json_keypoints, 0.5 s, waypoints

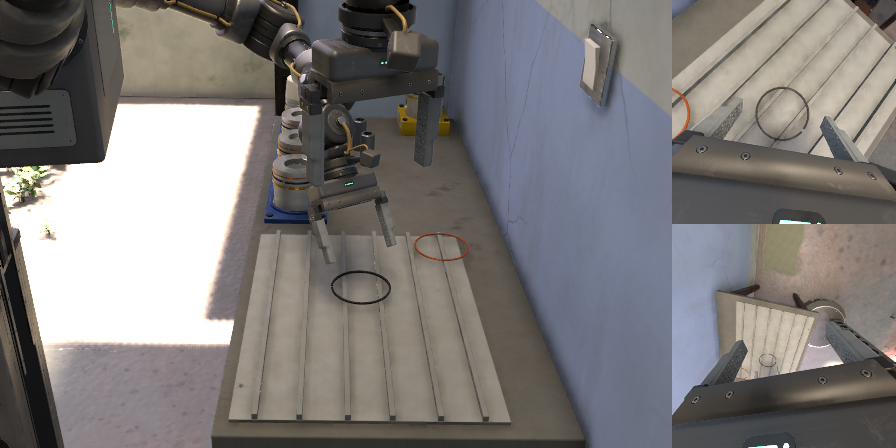R 417 -403 409, 0 0 -100, -97 -26 0, 110. L 500 -16 80, 20 -54 -82, -94 -34 0, 109. Base. Camera 257 -1056 700, 17 86 -47, 98 -18 2
{"right": {"points": [416.7, -403.0, 528.7, 479.5, -386.3, 408.7, 354.0, -420.3, 408.7]}, "left": {"points": [476.1, 49.0, 178.5, 439.0, -37.7, 80.2, 560.4, 6.4, 80.3]}, "base": [0.0, 0.0, 0.000]}

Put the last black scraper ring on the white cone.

{"right": {"points": [416.5, -402.7, 528.8, 479.3, -385.9, 408.8, 353.8, -419.9, 408.8]}, "left": {"points": [477.5, 36.7, 158.5, 437.8, -48.9, 60.2, 560.3, -7.8, 59.9]}}
